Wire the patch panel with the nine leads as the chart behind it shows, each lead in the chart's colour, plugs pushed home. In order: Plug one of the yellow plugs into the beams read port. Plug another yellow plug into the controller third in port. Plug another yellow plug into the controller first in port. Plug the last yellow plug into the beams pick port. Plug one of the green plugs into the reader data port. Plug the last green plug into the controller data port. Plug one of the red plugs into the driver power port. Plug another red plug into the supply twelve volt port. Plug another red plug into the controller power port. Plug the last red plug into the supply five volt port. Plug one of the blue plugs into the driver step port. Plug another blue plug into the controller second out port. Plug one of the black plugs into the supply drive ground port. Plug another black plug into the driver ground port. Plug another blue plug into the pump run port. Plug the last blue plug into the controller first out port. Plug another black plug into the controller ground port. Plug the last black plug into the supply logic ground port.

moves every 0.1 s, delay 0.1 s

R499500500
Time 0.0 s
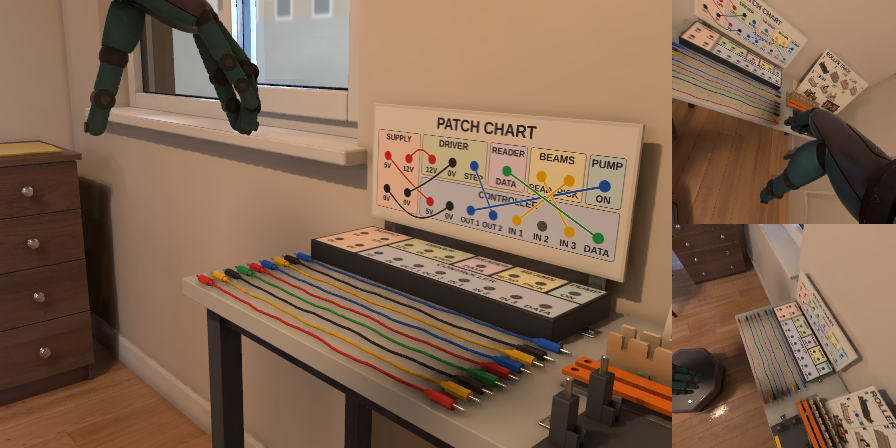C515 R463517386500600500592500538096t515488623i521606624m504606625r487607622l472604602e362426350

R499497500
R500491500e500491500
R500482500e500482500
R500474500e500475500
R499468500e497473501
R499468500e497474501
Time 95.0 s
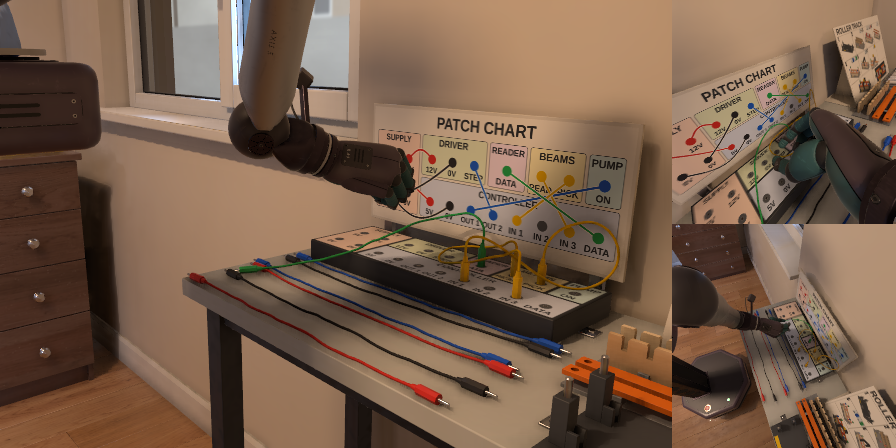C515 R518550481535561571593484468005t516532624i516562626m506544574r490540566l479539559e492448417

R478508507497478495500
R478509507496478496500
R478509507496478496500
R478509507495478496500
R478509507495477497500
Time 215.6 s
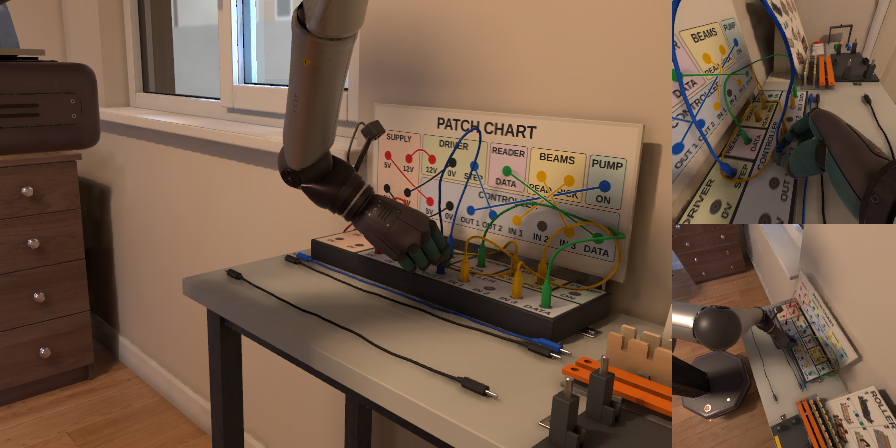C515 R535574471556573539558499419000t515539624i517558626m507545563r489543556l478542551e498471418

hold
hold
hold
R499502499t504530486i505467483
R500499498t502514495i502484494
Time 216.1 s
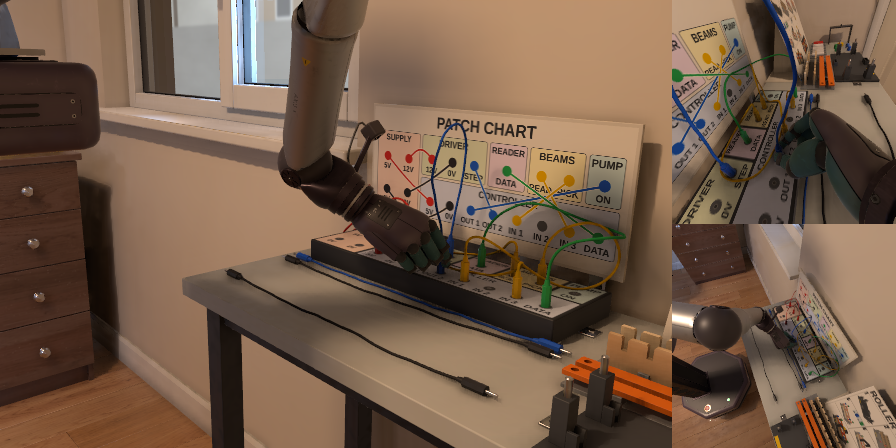C515 R535574471556573539558499419000t515539624i517558626m507545563r489543556l478542551e498471418

R500496498t500499500i500501500
R498493497t500498500i500503500
R495485495t500496500i499504500
R491477493500499499500t501499500i500501500m500500501r500500501l500500501
R488469493501495499500t500497500i499503500m500499502r500499502e496474485
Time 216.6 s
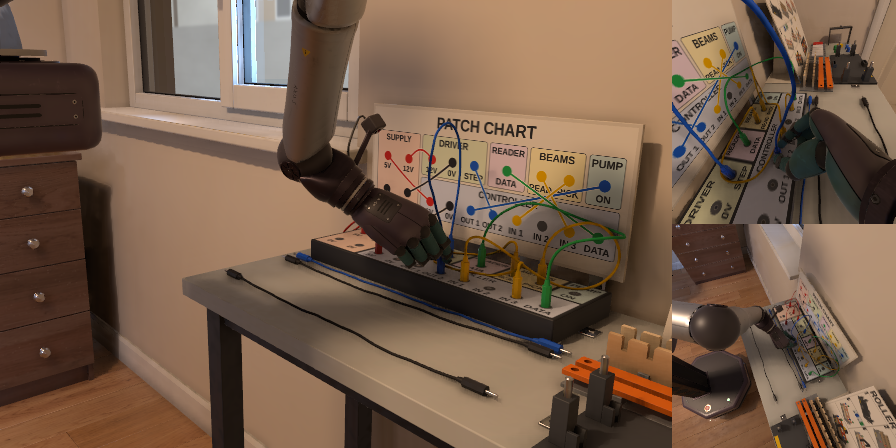C515 R534569470555573540559499419004t515534624i517562626m507545563r489543556l478542551e498466416

R486464495502490498500t500498500i499501499m500499505l501499504e494469480
R486465500502485497500t500498500m500499504r501497504l501498505e493468479
R486470505502482497500i499499499m500499507r500499506l501499503
R486477510502480497500t500499500r500499505l500500502
R486481513502479497500m500500505r500500504l500500502
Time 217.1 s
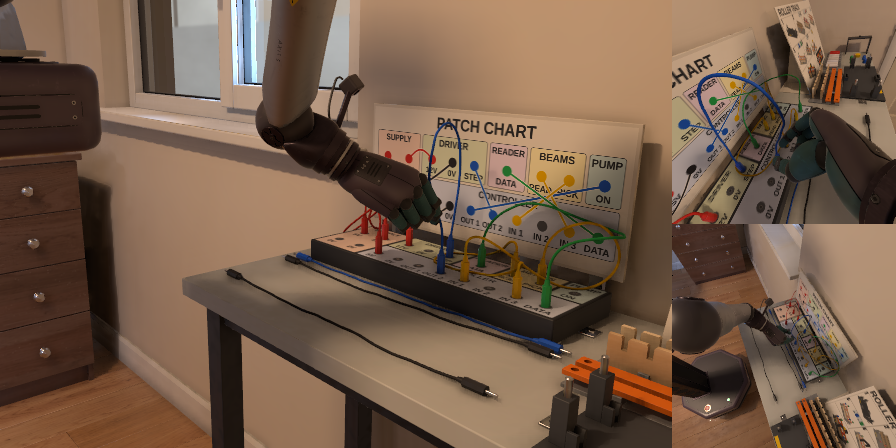C515 R528555471548570553575499434006t515532624i516562625m507543571r490540563l478540556e495453408

R485485515502478496500
R483487517502478496500m500500502r500500502
R481490518501478496500l501500501
R480491520501478496500
R478494521500478496500
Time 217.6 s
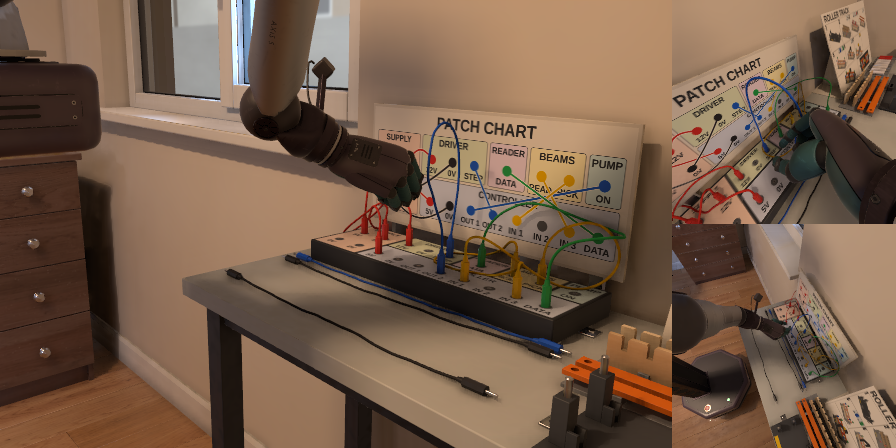C515 R521550479533567567591495459006t515532624i515562625m507543574r490540566l478540558e493448405

R477495522500479496500l500499501
R475498523500479497500e501501499
R474499524499479497500e501503500
R472502524499479497500e502504503
R471504525498478497500e502504507
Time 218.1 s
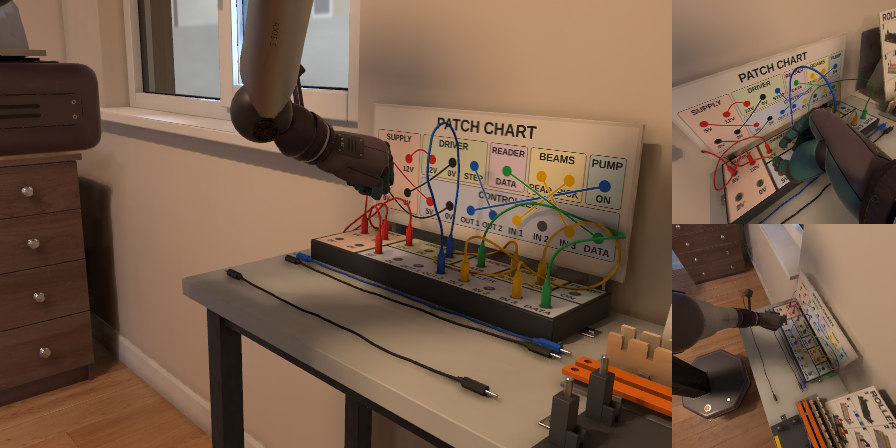C515 R508549490511566574599490494006t515532624i515562625m507543574r490540566l478539559e493448406

R470506525498478498500e502505509
R470509525497479498500e503506511
R469512524496479499500
R469515522495479499500
R471519520495479500500
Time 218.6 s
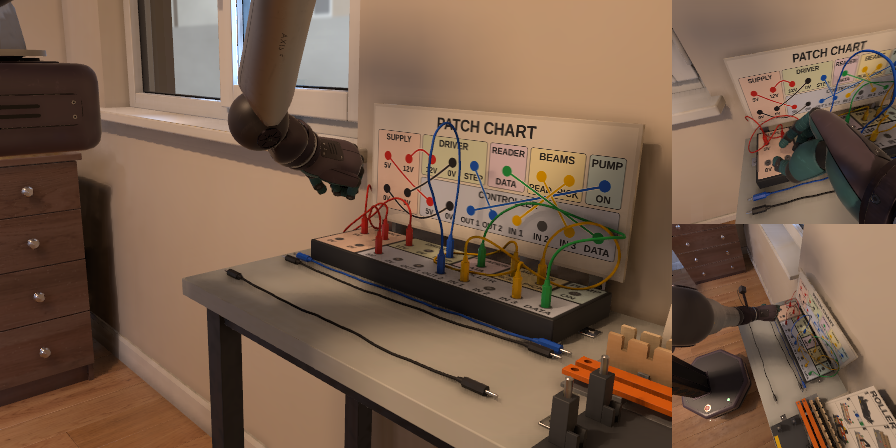C515 R495553500491570571596488524006t515532624i515562625m507543574r490540566l478539559e494450410

R473523518495480501500
R475528515494480502500
R479533511493481503500
R485539505493482504500
R491542500494485504500
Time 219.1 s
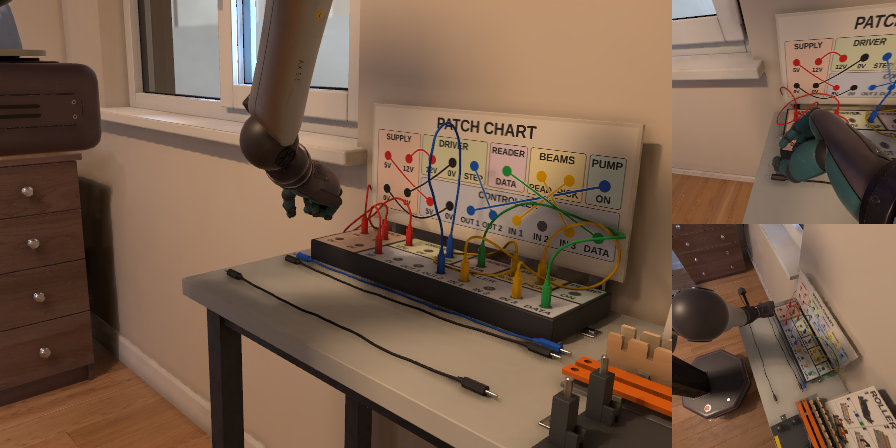C515 R483566507469575559584493553006t515532624i515562625m507543574r490540566l478539559e495456416

R497540497495490503500
R499533497497494502500
R499520498
hold
hold
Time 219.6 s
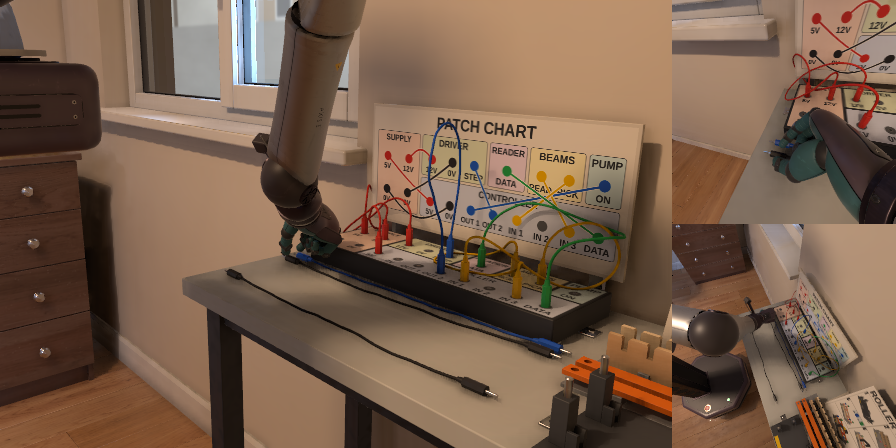C515 R482580506459577550577500564006t515532624i515562625m507543574r490540566l478539559e498470414

R500500499
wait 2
R499504499
R499509499
R499512499
R500512499
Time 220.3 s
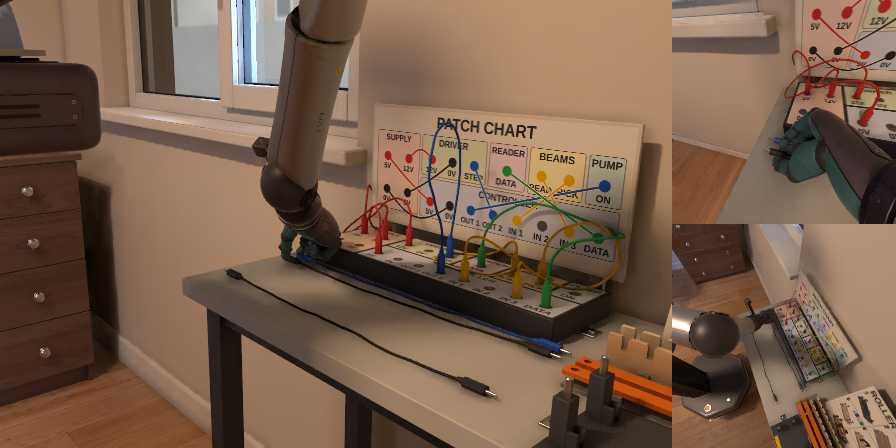C515 R482583506459577550577500564006t515532624i515562625m507543574r490540566l478539559e498473414

R499508499
hold
Rt498503500i500496500
hold
Rt498504500i500496500
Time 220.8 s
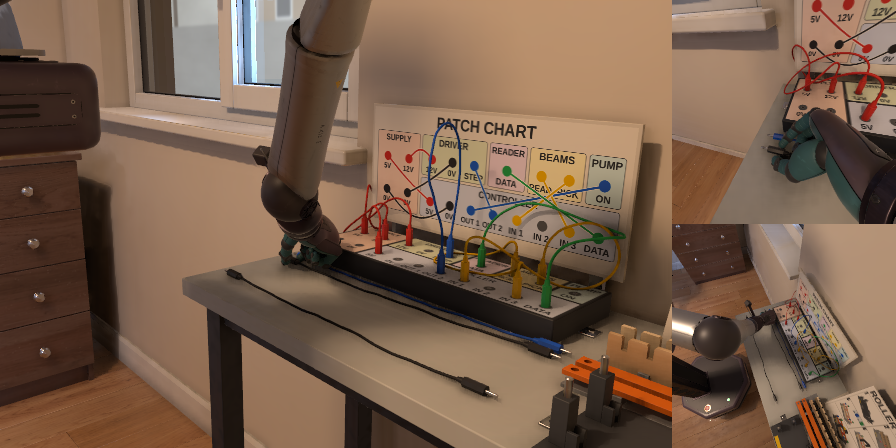C515 R482584506459576550577499564005t517532624i516561626m507543574r490540566l478539559e499475414

Rt498505500i500494500
hold
Rt498505500i500493500
Rt499503499i501495498
Rt499508497i501491496m500500498r500500498l501500499
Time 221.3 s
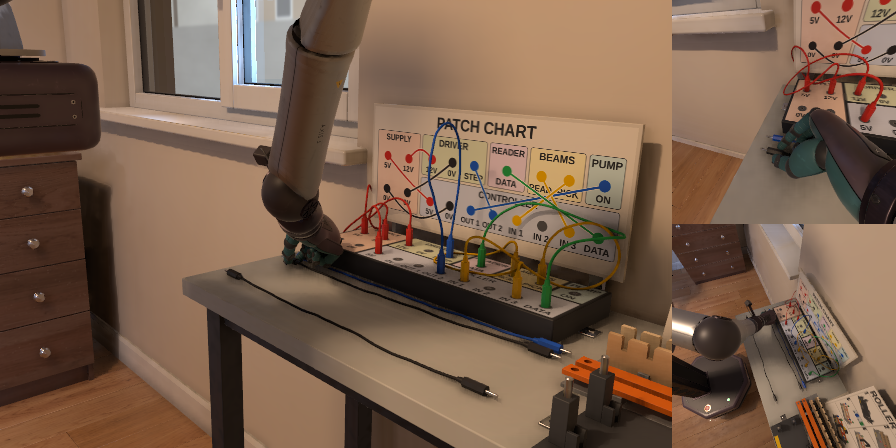C515 R482584506460576550577499563000t517535625i516558627m507543574r490540566l478539559e499475414

Rt500512495i502487494m500500497r500500497l501501497
Rt499512496m500500497
R498502499i502488496m500500497r500500497l501500497
R497491499m500500497r500500497l500500498
R497478499m500500497l500500498
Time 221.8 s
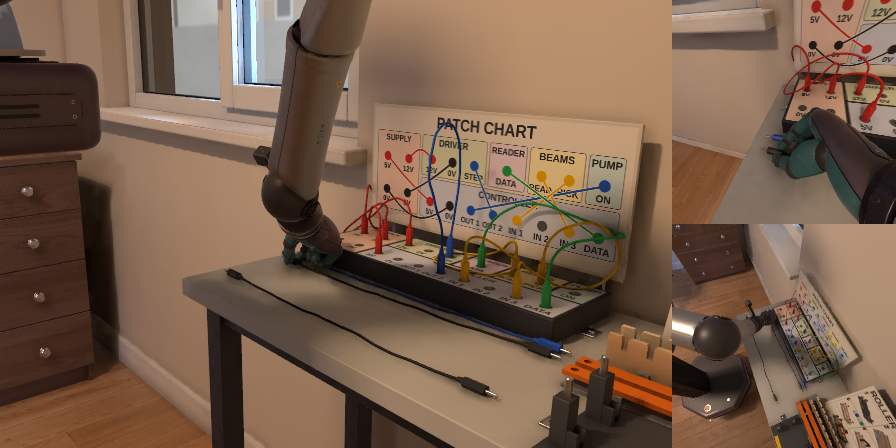C515 R482584506460576550577499563000t517536624i516557625m507543570r490540563l479540556e499475414

R498461499t500510497i502489497m500500497r500500497l500501498
R498450498499501501500t500506498i501493498m500500497l500501498
R499444497499504502500t501505498i501494498r500501498
R501444499499506502500m500501499r500502499
R511458505501506499500t501507498i501493498
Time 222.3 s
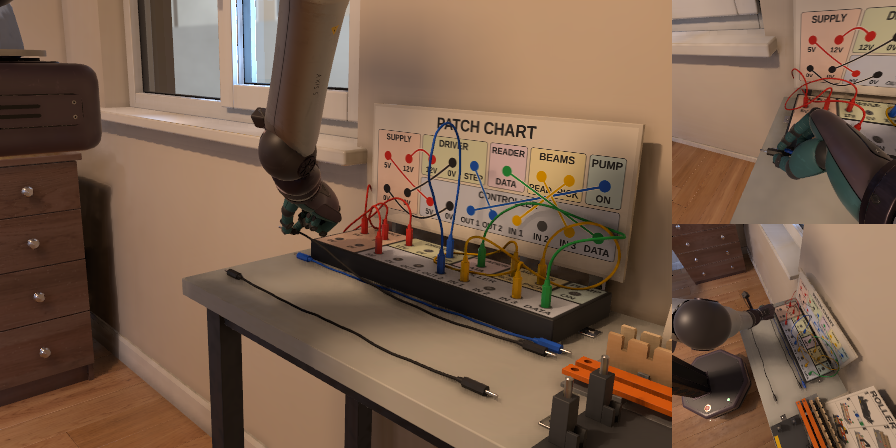C515 R481568505460577550578501562000t516536624i516557626m507543566r490540559l478541553e496458413

R521477512504505495500t501509498
R525501514507501491500t501506498i501495498
R522519512509497487500i501494498l500500501
R514532507510494486500i501493498m500500501
R508537502510492487500t501507498i501492497
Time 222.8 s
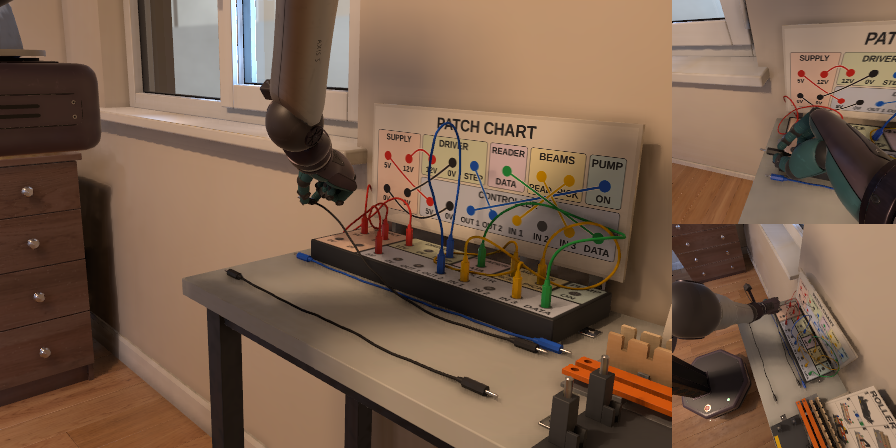C515 R490562511470576557580487559000t516536624i516557626m507544566r490542558l478541553e496459413

R502535498508493490500t500509498i501491497m500500499l501500499
R500530497506495493500t500510498i501490497m500500498r500501498
R498519498t501511497i502490497m500500497l500501498
Rt501507498i501493498
Rt501505498i501494498m499500500r499500500l500501500
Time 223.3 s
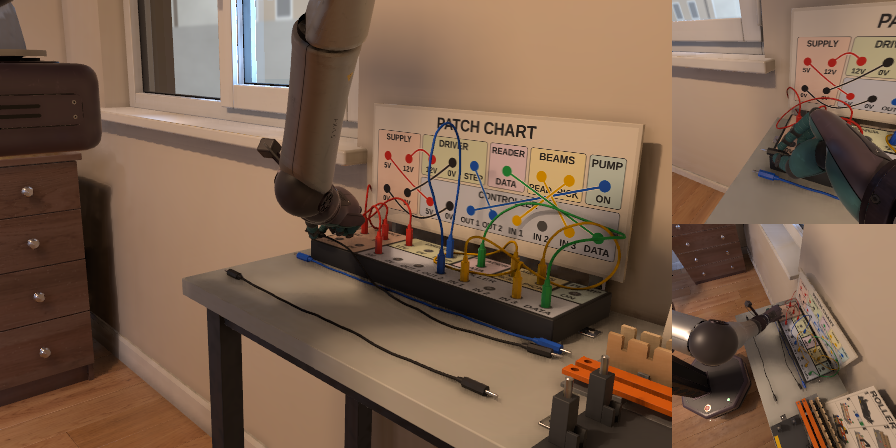C515 R492575511474574562572472563000t516536624i516557626m507544564r490542557l478541552e499475410

Rm500500502r500500502l501499501
Rl501499502
Rt500505499i500496499m500500502r500499502
R500501499m500500502
R500503500r500499501l500500501
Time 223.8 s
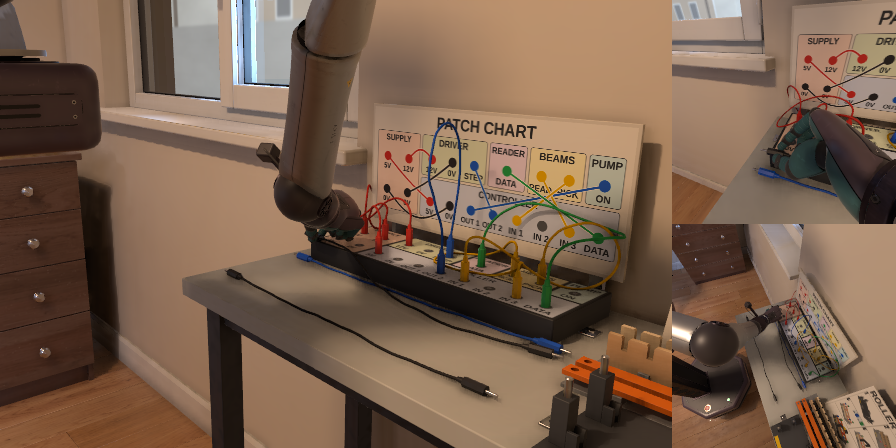C515 R492575511474574562572472563000t516535624i516557626m507544566r490542559l479541553e499475410

R500505500i501495498r500500501
R500505500t501504499m500500501
R500505499t500503499i501496499m500499502r500500501l500499501
Rr500500502
R499503499t498502499i500496499m500500502l501499502
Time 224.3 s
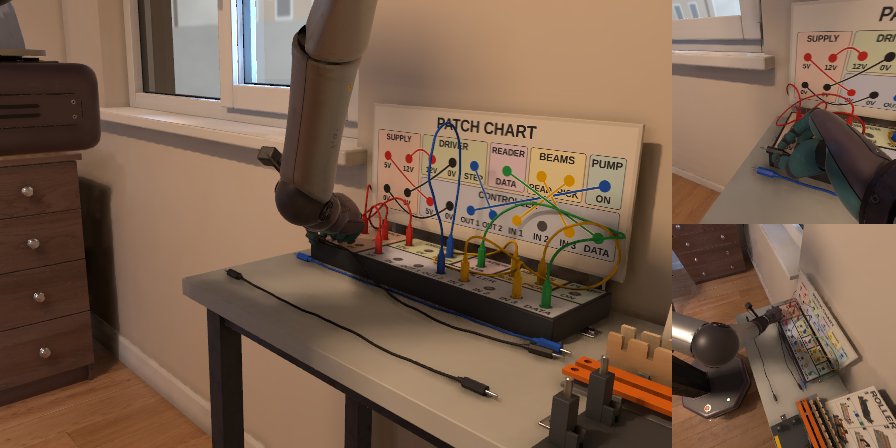C515 R492576511474573563572472563000t518536624i516559626m507544568r490541560l478540555e499477410

hold
Rt498501500m500500502r500499501
Rt498501500r500499501l500500501
Rt498502500
R499494497499499496500t499507498i501491497
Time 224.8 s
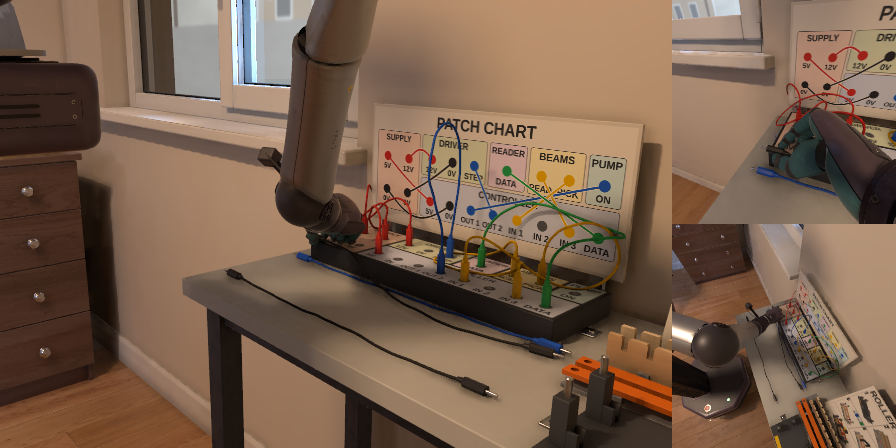C515 R492576511474573563572472563001t517535625i516559626m507544571r490540563l479539557e499477410

R501483495498499490500t500511496i502487495m500500497r500501498l500501498
R501474495498498484500i502487496r500500497
R501472496498498480500t500508498i501492498m500500497r500500497l501501498
R501474497497498478500t501506498i501494498m500500497r500500497l500501498
R501477497496498477500i501494498r499501498
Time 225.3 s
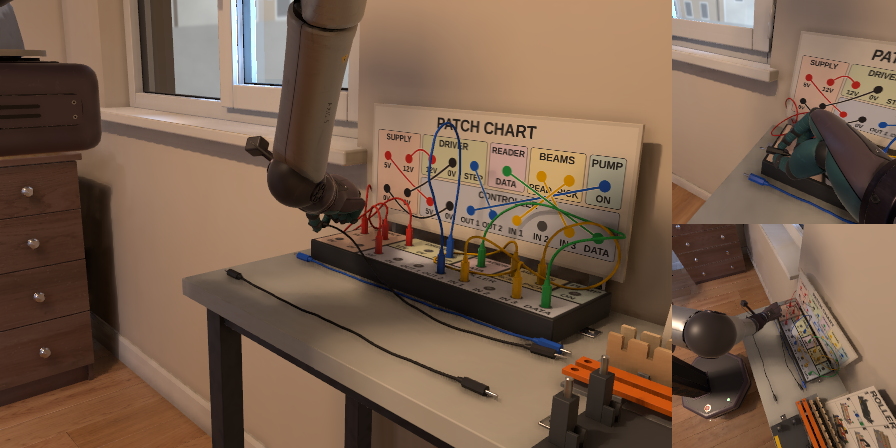C515 R493569509488579561564460565000t516535624i516557626m507544568r490541560l479540555e498468412

R502478496496499477500l500500499
R502479496495499478500r500501500
R503480496495500478500m500500501
R503481497494501478500r500500501
R503482497493502479500
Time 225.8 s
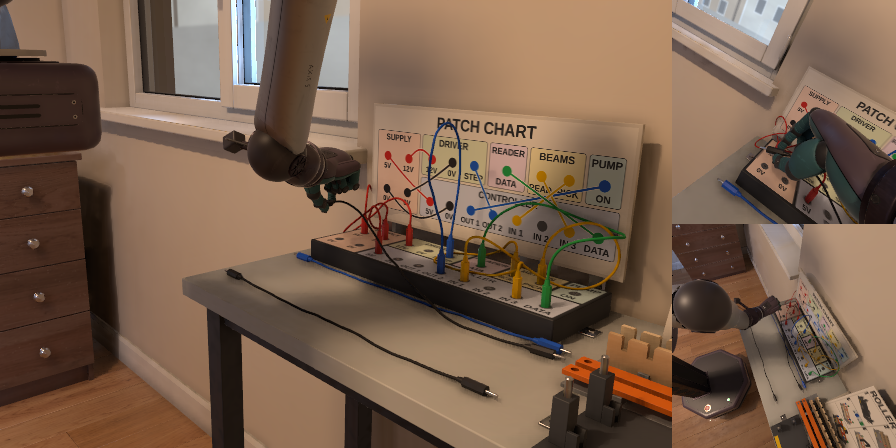C515 R496559508515582555547445569001t516535624i516557626m507544566r490542559l478541553e495456420

R504483497492502479500
R504484497491503480500
R505486497489503480500
R506488497488504481500e488484523
R507489498487504482500e487485523
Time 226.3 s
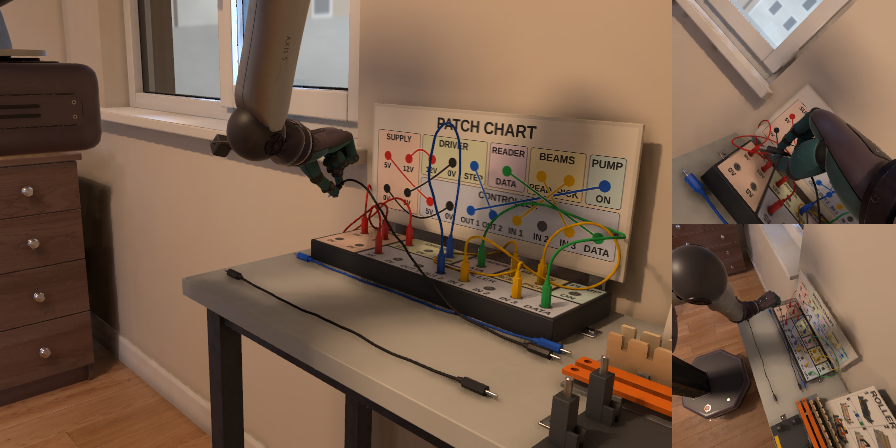C515 R500552506545579541530443577001t516535624i516557626m507544567r490541559l478541553e489446432

R507492498485505483500e486486524
R508494499484505484500e483486528
R507497500482505486500e482487528
R507499502481505488500
R507503503480504490500
